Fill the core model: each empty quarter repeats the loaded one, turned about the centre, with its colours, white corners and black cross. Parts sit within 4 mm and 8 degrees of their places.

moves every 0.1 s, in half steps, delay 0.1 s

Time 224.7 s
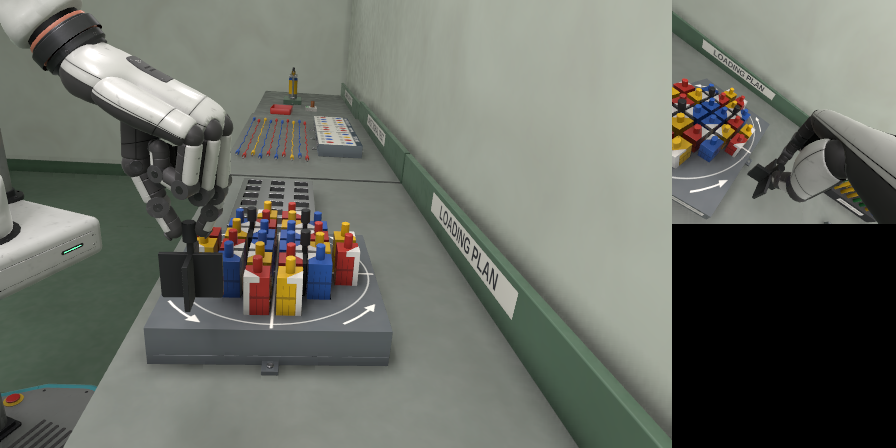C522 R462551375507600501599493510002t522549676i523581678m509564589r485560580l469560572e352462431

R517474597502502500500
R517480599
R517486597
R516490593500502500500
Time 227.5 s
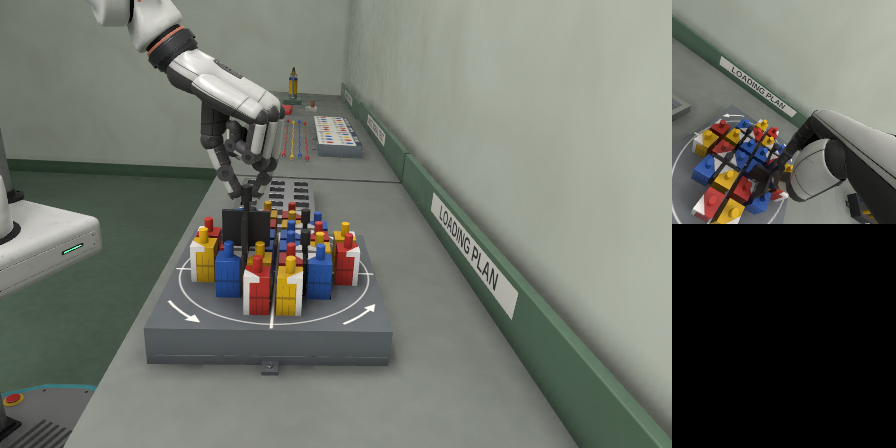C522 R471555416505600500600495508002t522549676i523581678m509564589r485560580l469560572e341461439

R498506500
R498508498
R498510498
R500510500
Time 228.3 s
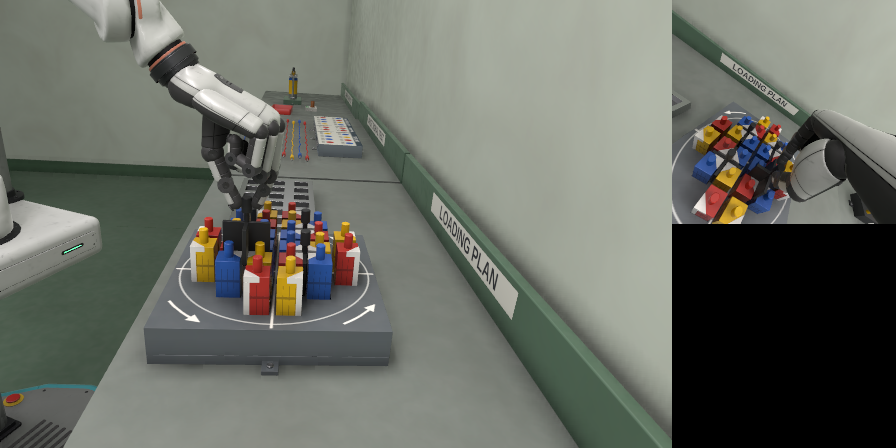C522 R471559416505600501600495508002t522549676i523581678m509564589r485560580l469560572e343461439

R498510498
R498510500
R498510500
R498510500
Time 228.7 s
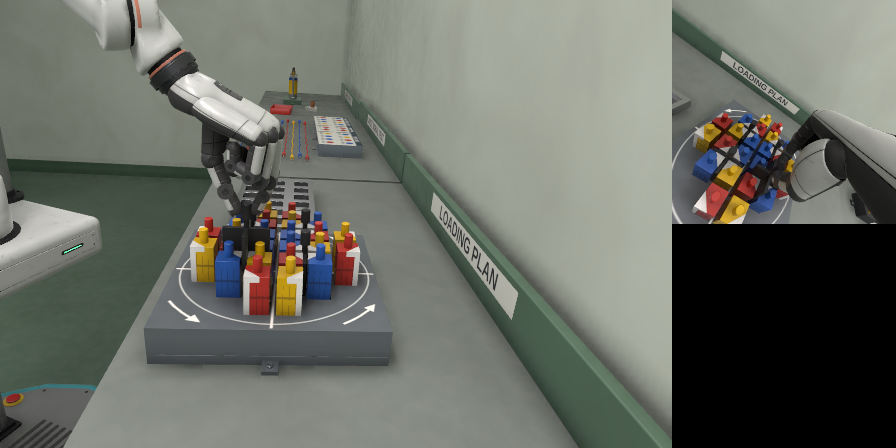C522 R471562416505600501600495508002t522549676i523581678m509564589r485560580l469560572e344461438

R498510500
R500508500
R500508500
R498510498
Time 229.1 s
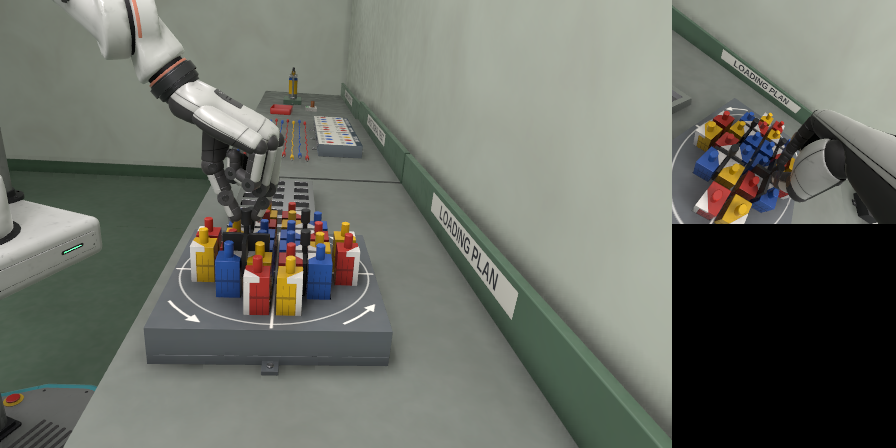C522 R471564416505600500600495508002t522549676i523581678m509564589r485560580l469560572e345461438

R498510498
R498510498
R498510500
R498510500
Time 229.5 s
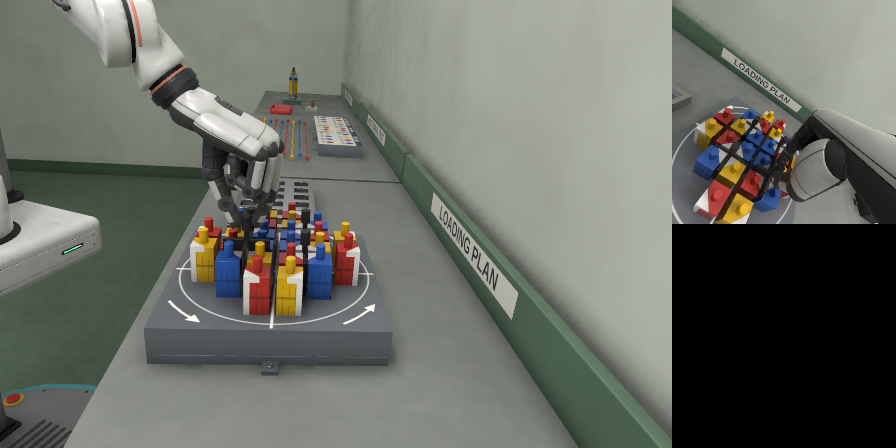C522 R471567416505600501600495508002t522549676i523581678m509564589r485560580l469560572e346461438

R498508500
R498508500
R498510498
R500510498
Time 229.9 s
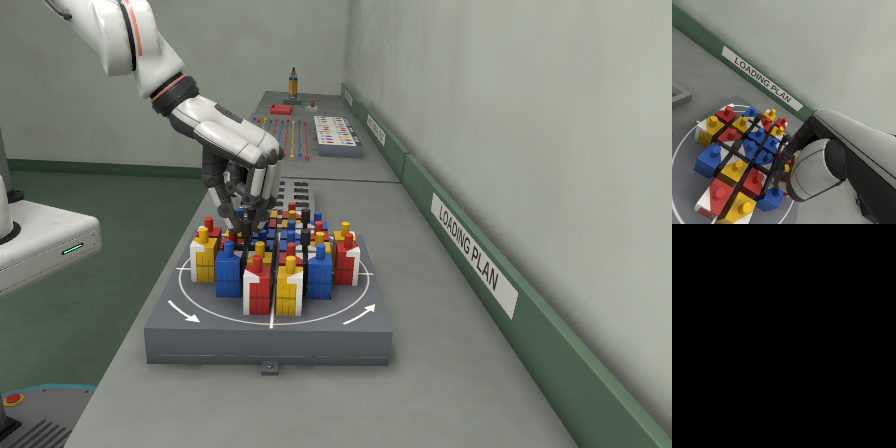C522 R471569416505600501600495508002t522549676i523581678m509564589r485560580l469560572e347461437

R500508500
R498508500
R498506500
hold
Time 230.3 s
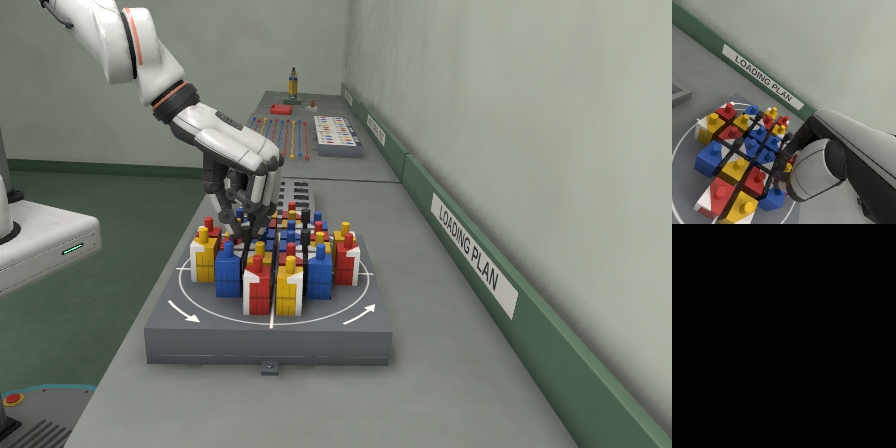C522 R471571416505600500600495508002t522549676i523581678m509564589r485560580l469560572e348461437

hold
Rt502508498i501492498
R498496498t500502499i500498499
Rt500499500i500501500
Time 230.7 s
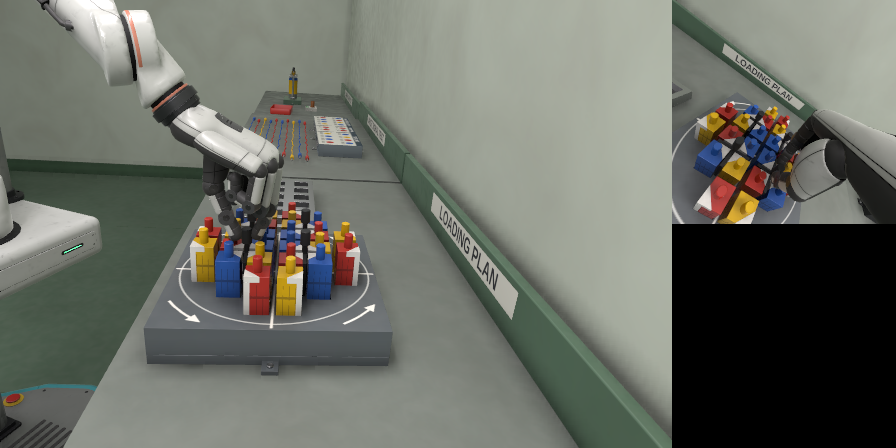C522 R471572416505600501600495508003t522548677i523581678m509564589r485560580l469560572e348461437

R498494500t500499500i500501500
R498482500t500499500i500502500
R498466500t500501500i500499500
R493446497t500497500i500503500
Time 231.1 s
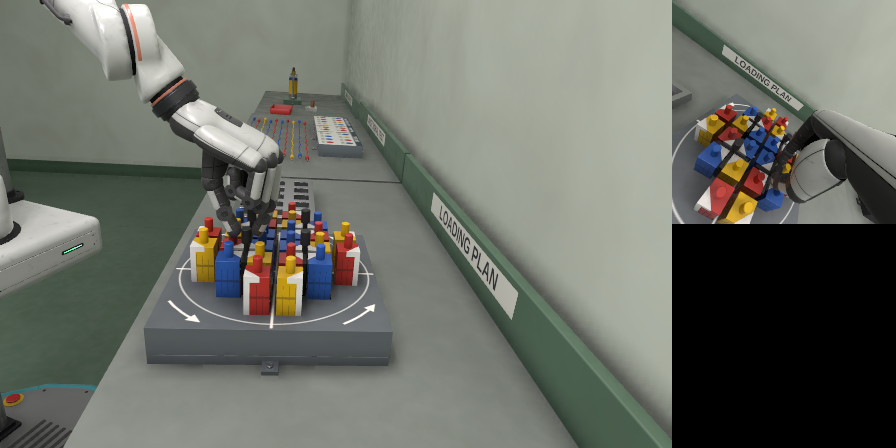C522 R471569416506600500600494508006t522546677i523583678m509564590r485560580l469560572e347461437

R485428495t500491500i499510500m500501504r500498505l500500503
R464422490t500486500i499516500m500498509l501497507
R443424486t500484500i499518500m500499506r501496506l502495506
R426438480t500483500i499518500m499498508r500499508l501498506
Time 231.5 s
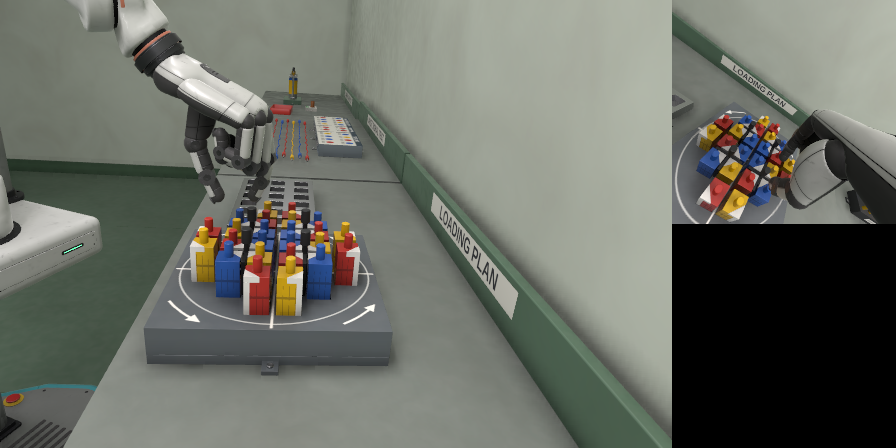C522 R465554415506600500599494508023t522535677i522596678m509563596r486558585l469557577e338461440

R415452478t500486500i500514500m500498506r500500506
R419470477t500492500i500508500m500499507r500501505l500500504
R430484480r500500503
R449494485
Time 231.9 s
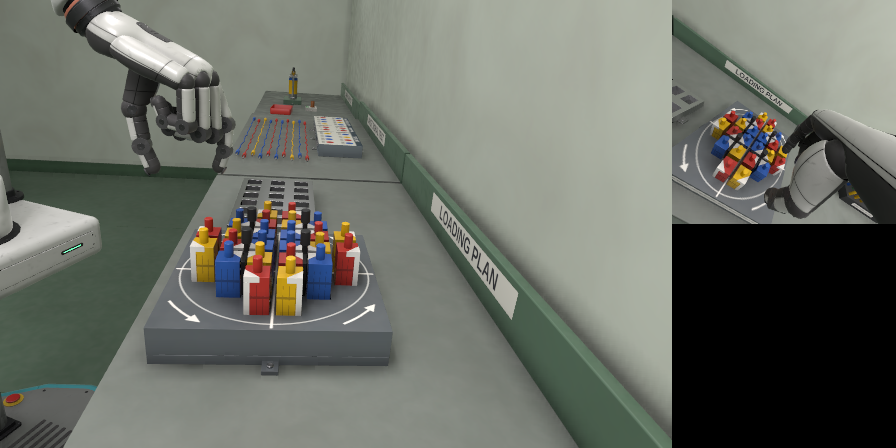C522 R448545410507600500599493508046t521520677i522612678m509562604r486557593l470556583e323464449

R464498490l501500501
R481500495
hold
Rt500501500
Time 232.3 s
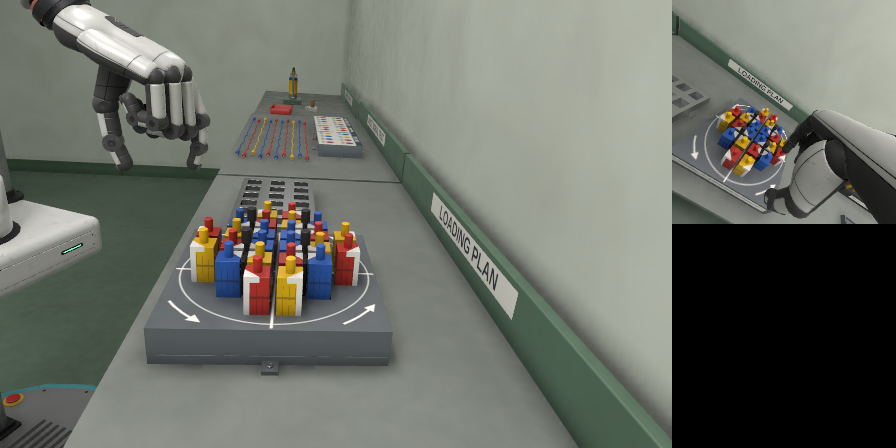C522 R441544409506600500599494508047t521519677i522612678m509562605r486557594l470556584e318466454

R500500498
hold
hold
hold
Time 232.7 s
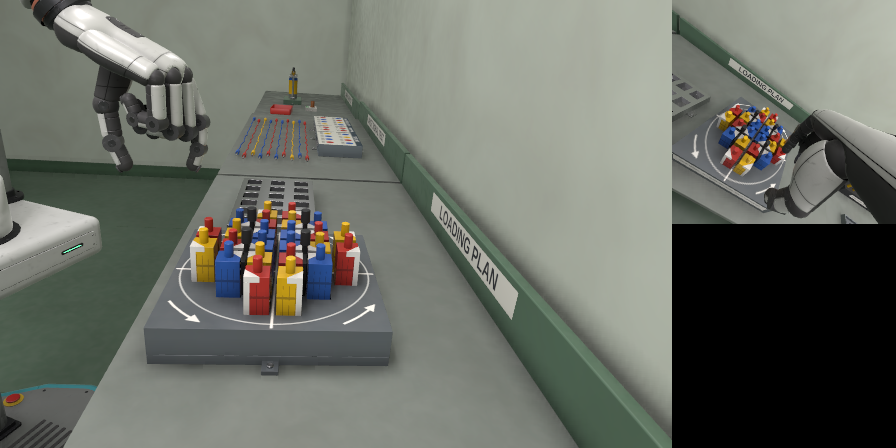C522 R441544409505600500600495508046t521520677i522612678m509562605r486557594l470556584e318466454

hold
hold
hold
hold
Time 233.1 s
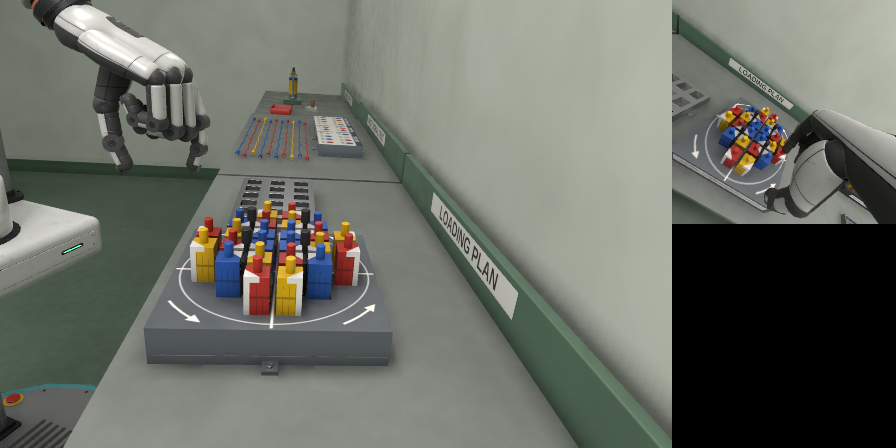C522 R441544409505600500600495508046t521520677i522612678m509562605r486557594l470556584e318465454

done
